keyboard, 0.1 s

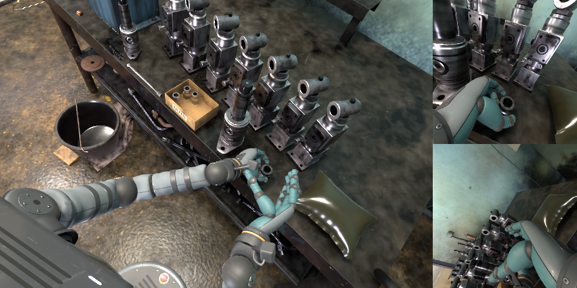R 181 540 243, -10 -5 99, 98 17 11, 96, tips 15 -12 123, 21 106 124, 4 106 125, -13 107 122, -28 104 102. L 238 764 361, 74 66 -15, -19 0 -98, 31, tips 15 -15 124, 15 -79 125, 6 -43 74, -10 -40 66, -21 -39 60. Camera 817, 9 86 51, 100 -10 0

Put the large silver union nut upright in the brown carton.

L> x8 thumb 0 -3 0 index 0 2 0
